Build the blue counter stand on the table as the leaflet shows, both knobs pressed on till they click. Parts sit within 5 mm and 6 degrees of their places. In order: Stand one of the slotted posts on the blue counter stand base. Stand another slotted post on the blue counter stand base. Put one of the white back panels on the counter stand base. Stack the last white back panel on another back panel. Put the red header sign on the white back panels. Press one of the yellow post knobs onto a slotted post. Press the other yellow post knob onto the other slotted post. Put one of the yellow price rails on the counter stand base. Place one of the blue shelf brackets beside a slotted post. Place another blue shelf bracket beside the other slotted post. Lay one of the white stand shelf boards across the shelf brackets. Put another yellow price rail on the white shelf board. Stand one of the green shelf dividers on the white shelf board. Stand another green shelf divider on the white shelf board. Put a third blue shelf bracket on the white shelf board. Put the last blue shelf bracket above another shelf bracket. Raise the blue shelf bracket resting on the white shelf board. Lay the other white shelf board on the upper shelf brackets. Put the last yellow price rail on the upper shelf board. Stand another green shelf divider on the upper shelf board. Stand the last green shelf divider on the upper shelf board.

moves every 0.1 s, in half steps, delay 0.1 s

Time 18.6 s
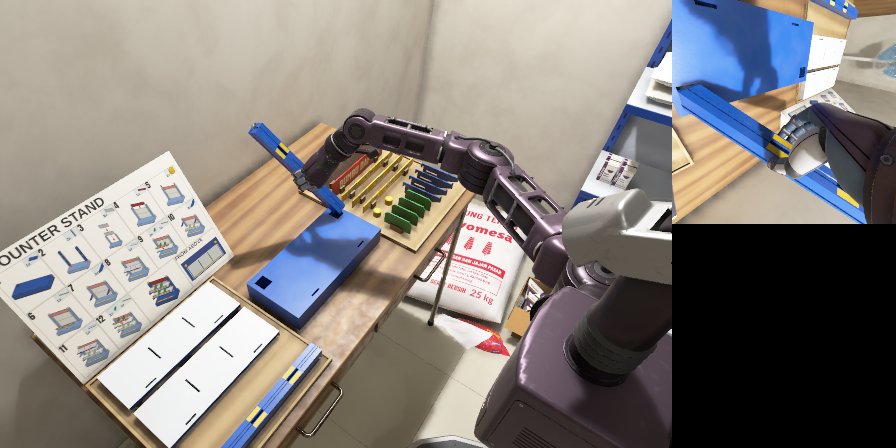C546 R486670456450562560459544420023t512520604i518556605m503556605r490554603l477554591e575634420

R505502498498500514500
R505500498497500521500
R510498498497500525500
R516496498496500529500
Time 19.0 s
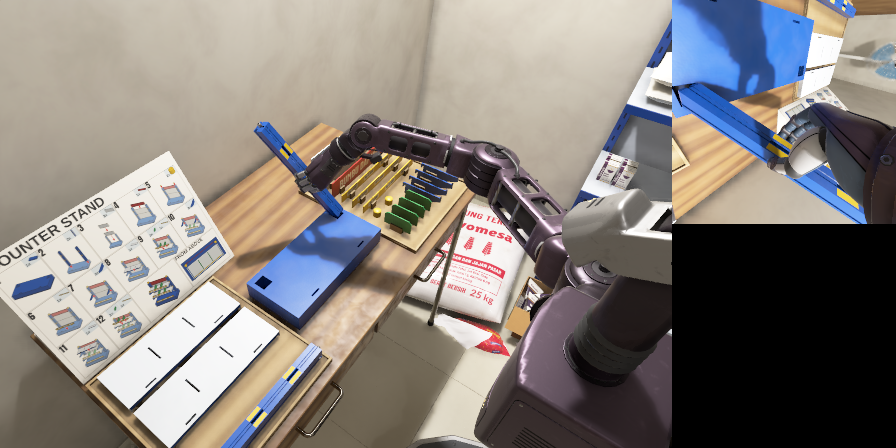C546 R487671456445558559455539420023t513520604i518556605m503556605r490554603l477554591e580637421

R528494502494500532500
R539492502495500535500
R545494503495500535500
R545494503495498535500
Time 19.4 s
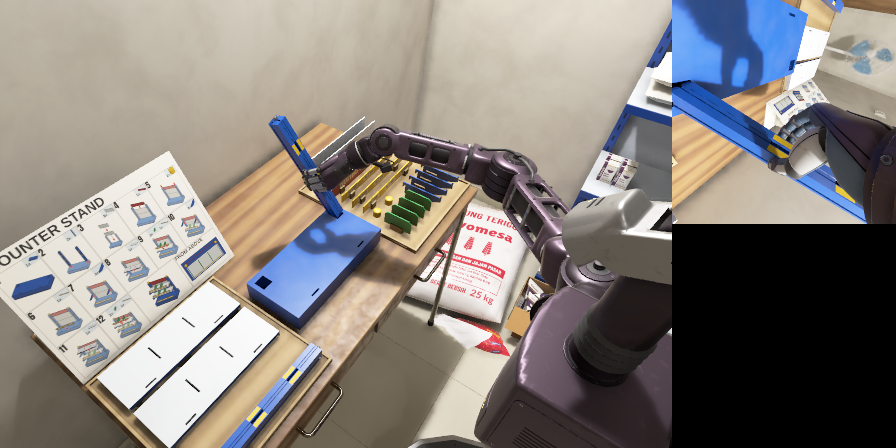C546 R492670457433547558448526419023t512520604i518555605m503556605r490555603l476555591e591643423

R542498504493498534500
R540502503495500531500t502520494r500494498l501499500
R536504503497500525500
R528506502498500519500
